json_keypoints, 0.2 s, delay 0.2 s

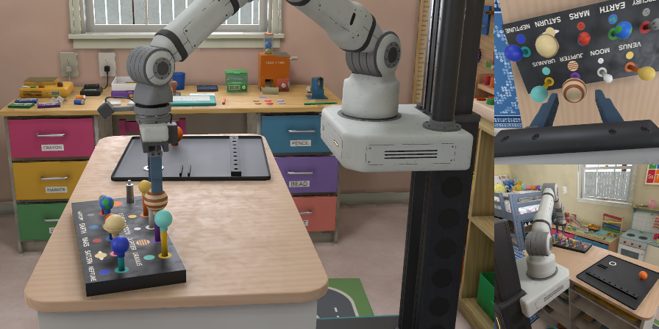R 597 411 151, 0 0 -100, 13 -99 0, 58. Base. Camera 527 1598 553, -9 -95 -30, -100 9 1
{"arm": {"points": [596.8, 410.2, 270.8, 591.8, 449.4, 151.0, 601.6, 371.8, 150.7]}, "base": [0.0, 0.0, 0.000]}

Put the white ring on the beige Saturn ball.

{"arm": {"points": [599.9, 332.8, 286.9, 596.7, 378.2, 166.8, 608.1, 287.8, 167.0]}, "base": [-0.1, 0.0, 0.000]}
